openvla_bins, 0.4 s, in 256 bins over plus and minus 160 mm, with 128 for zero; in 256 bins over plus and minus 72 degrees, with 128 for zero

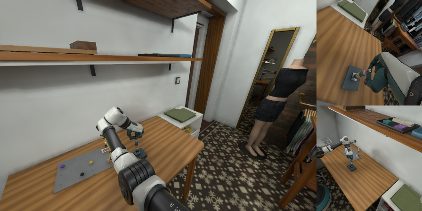R -134 204 680, -3 92 40, 88 -17 45, 3, tips 17 34 106, 19 58 108, 7 45 63, -10 42 56, -22 42 51. Base. Camera 628, 3 -92 -40

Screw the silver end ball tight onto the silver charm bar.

128 128 128 128 132 130 1 128 128 128 128 128 128 128 128 128 128 128 128 128 128 128 128 128 128
